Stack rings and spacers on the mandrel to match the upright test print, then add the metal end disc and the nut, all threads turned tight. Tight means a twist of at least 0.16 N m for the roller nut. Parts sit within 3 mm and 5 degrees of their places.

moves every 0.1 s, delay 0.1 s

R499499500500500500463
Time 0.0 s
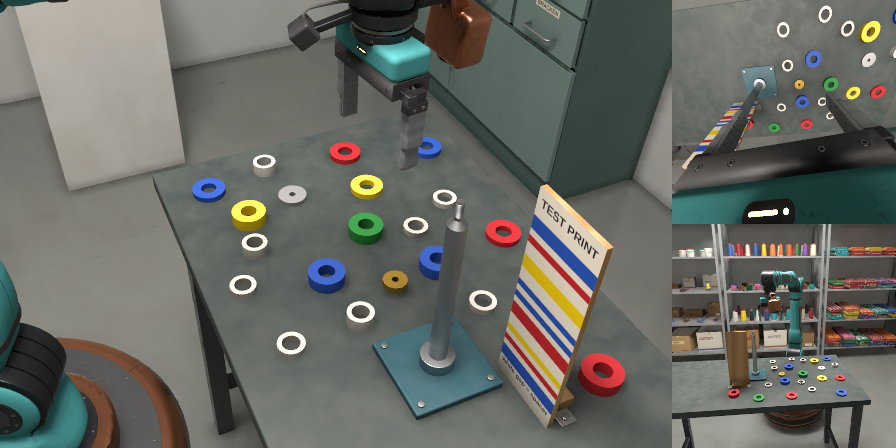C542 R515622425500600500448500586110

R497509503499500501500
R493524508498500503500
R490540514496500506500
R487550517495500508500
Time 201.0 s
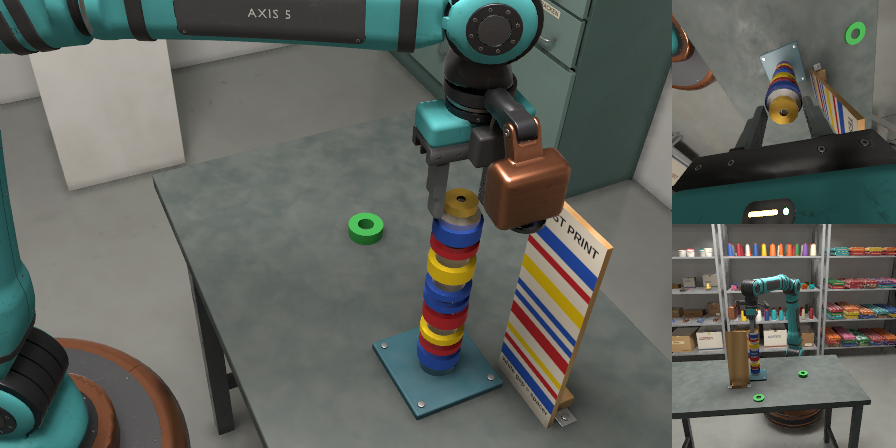C542 R538633407500600500592500539050

R499498500500439499500
R498498500500440499500
R498498500500440499500
R498499500500440500500
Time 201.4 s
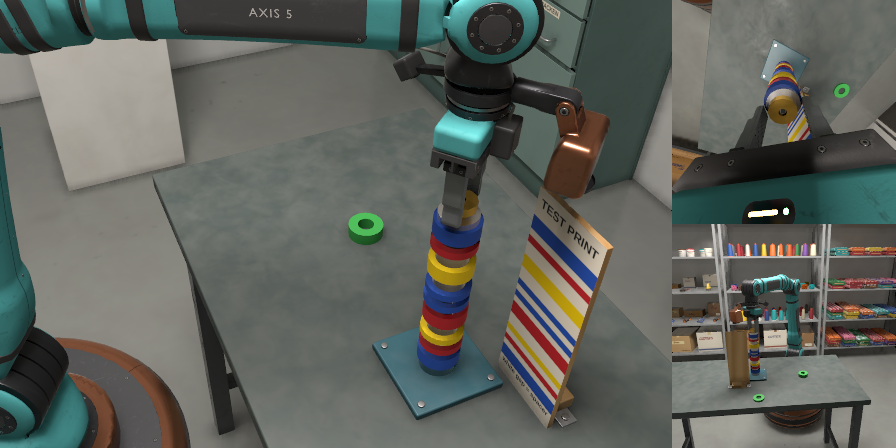C542 R538633408500600500538500593050

R499499500500439500500
R499499500500439500500
R498498500501440500500
R498498500500440500500
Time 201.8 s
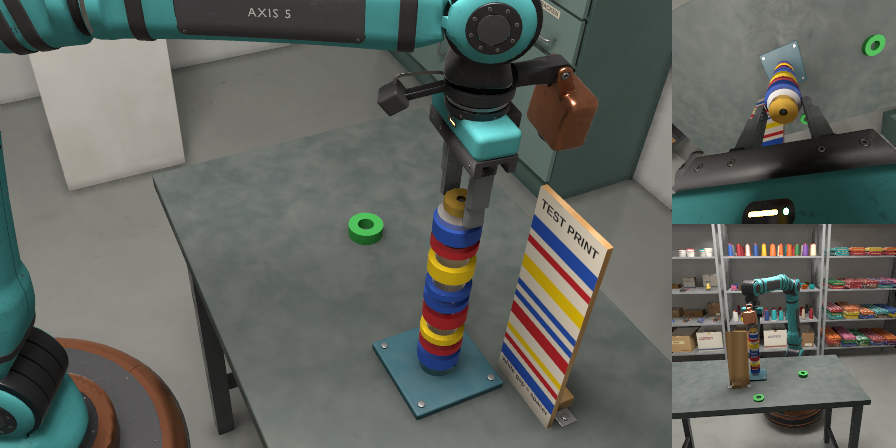C542 R538633408500600500461501592050

R498498500500440500500
R499499501500439500500
R499499501500439501500
R499499500500443500500
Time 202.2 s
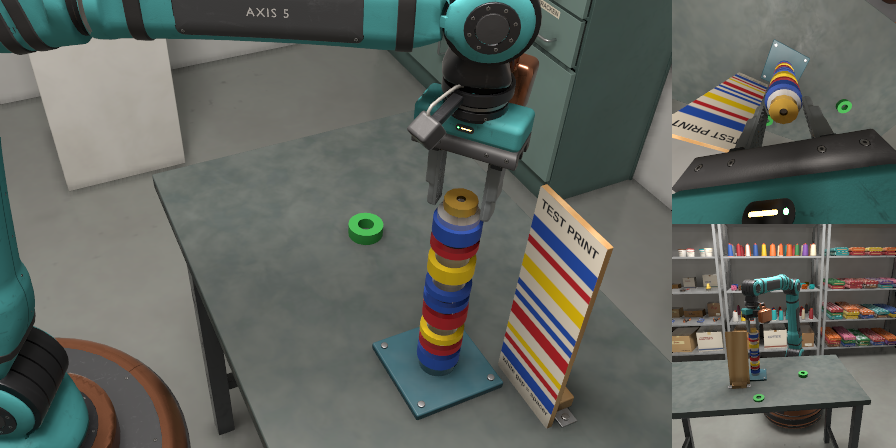C542 R538633408500600500408501538050

R499498500500461500500
R498498500
hold
R498499501500500500460
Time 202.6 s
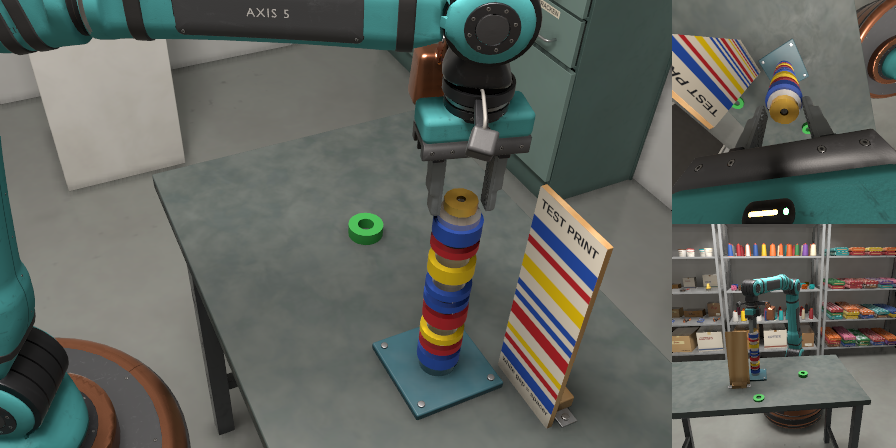C542 R538633407500600500401500485050

R499499500500500500460
R499498500500500500460
R499498500500501500490
R499498500500504500490
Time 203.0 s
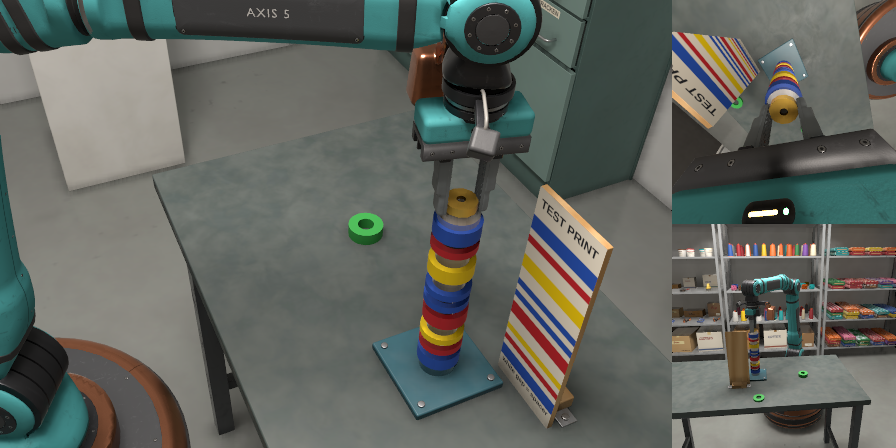C542 R537633408500600500401500485035

R499498500500521500490
R499498500500541500500
R499498500500555500500
R499498500500558500500
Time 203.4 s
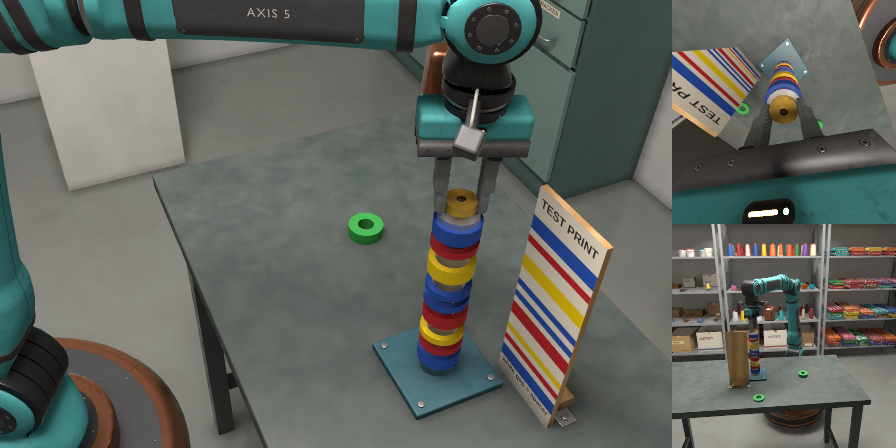C542 R538633408500600500400500509035

R499498500500558500500
R498498500500559500500
R498498500500559500500
R498498500500559500500
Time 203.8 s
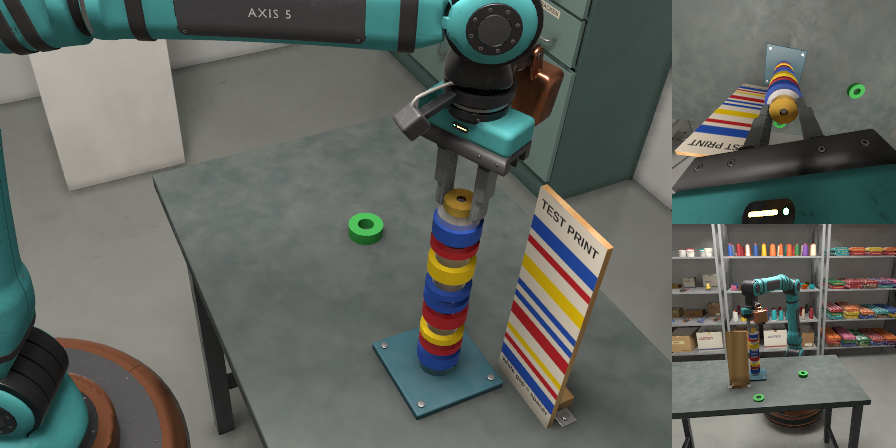C542 R538633408500600500434500575035

R498498501500558500500
R498498501500558500500
R498498501500558500500
R498498501500559500500
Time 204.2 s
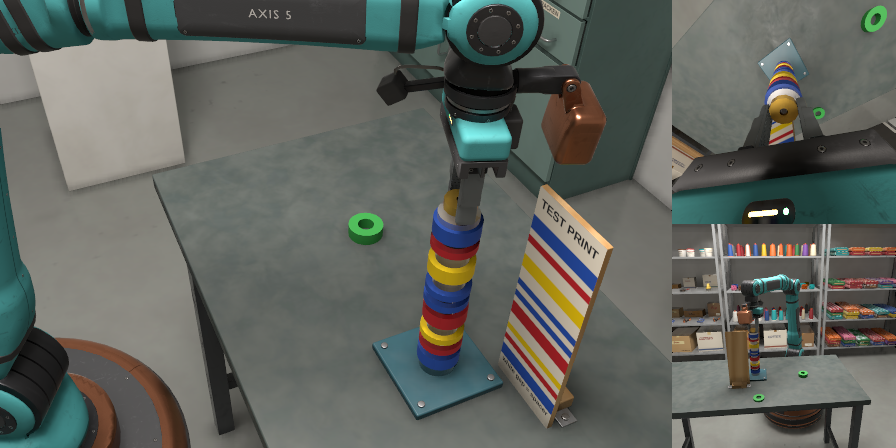C542 R538633407500600500503500600035

R498498501500559500500
R498498501500559500500
R498498501500558500500
R498498501500558500500
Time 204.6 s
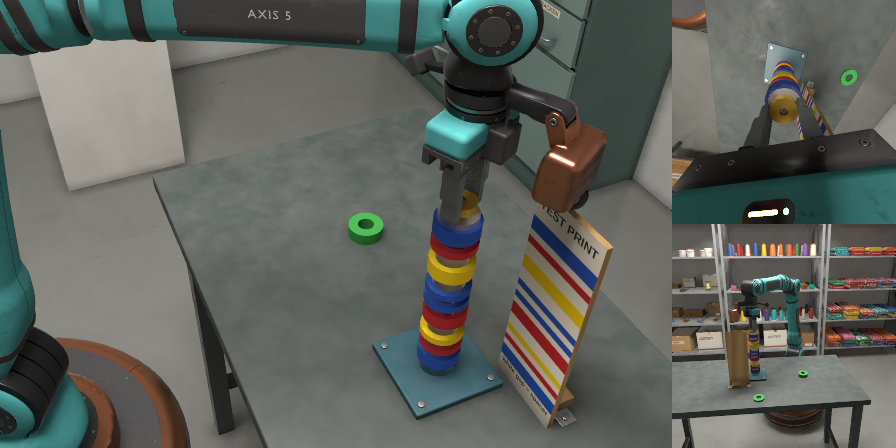C542 R538633407500600500571500570035

R499498501500559500500
R499498502500559500500
R499498502500559500500
R499498502500557500500
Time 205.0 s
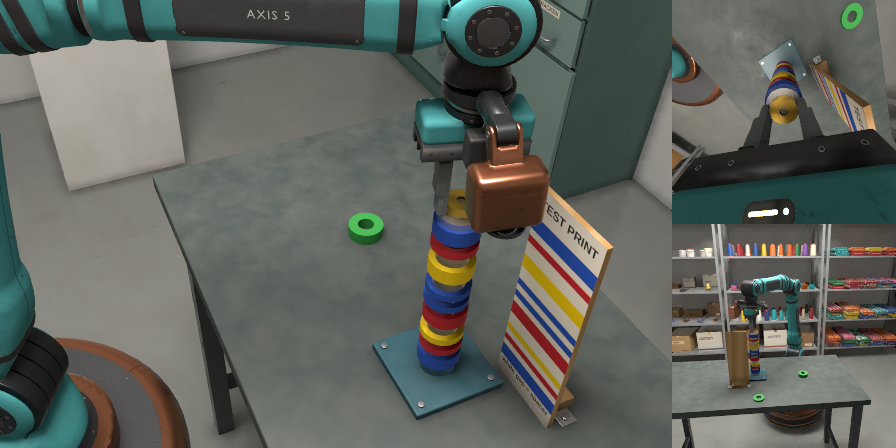C542 R537633407500600500600500502035

R499498502500551500500
R499498502500543500500
R499498502500533500500
R499498502500525500500
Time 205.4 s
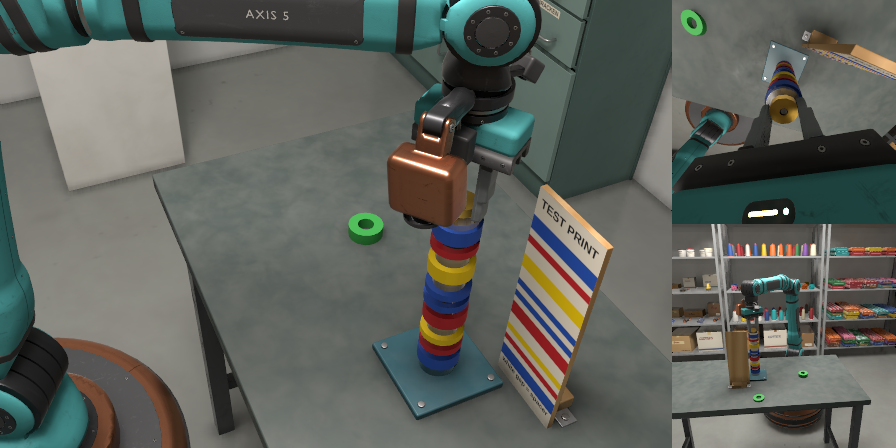C542 R537633407500600500580500440035

R499498501500515500500
hold
R498498500500503500500
hold
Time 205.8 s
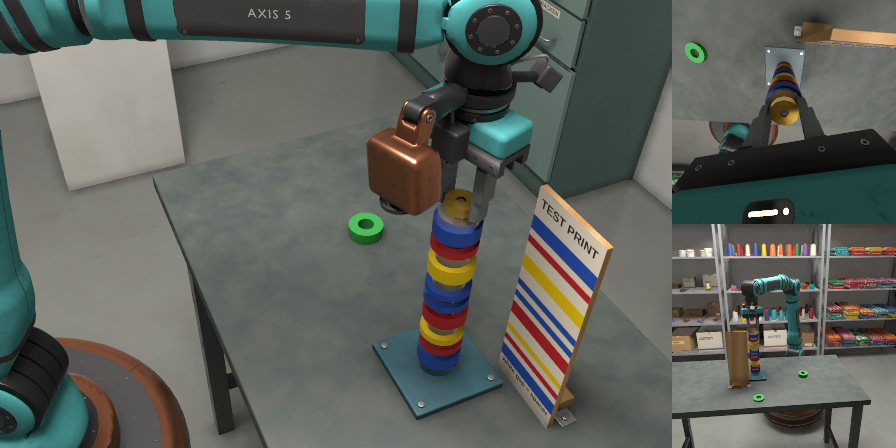C542 R538633408500600500565500424037

hold
R498498500500501500526
hold
hold
hold
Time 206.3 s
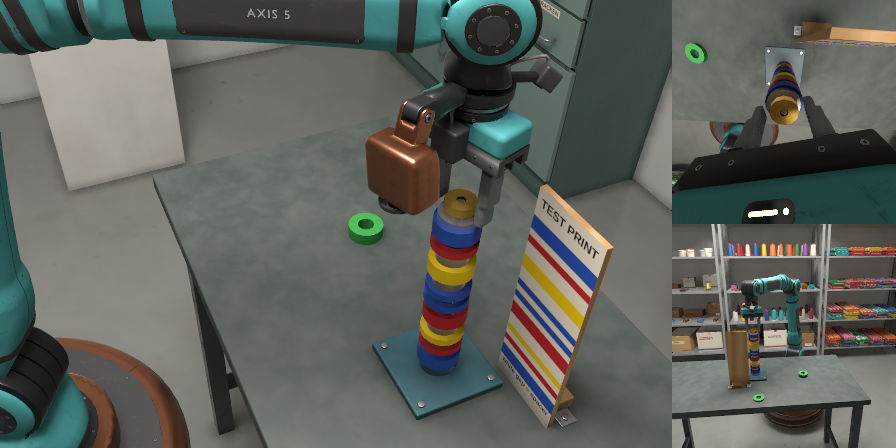C542 R538633407500600500565500424062

R499497501
R499484501
R499468501
R498453500
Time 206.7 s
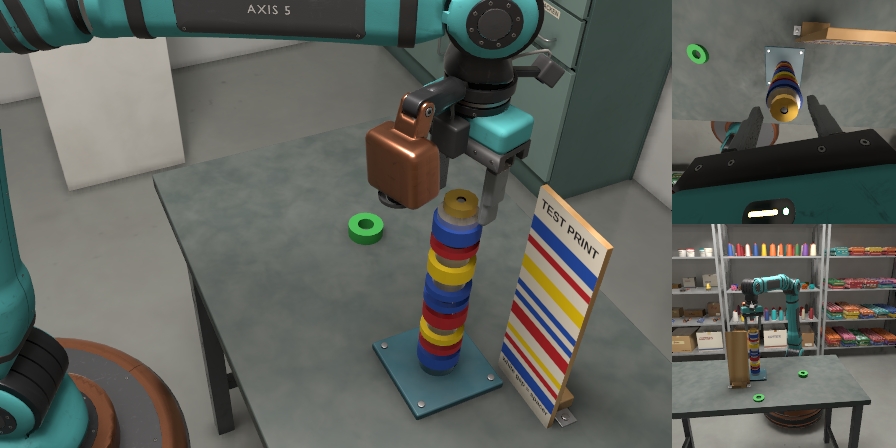C542 R538630408500600500564500423062

R498447500
R499451500
R499460500
R499476500
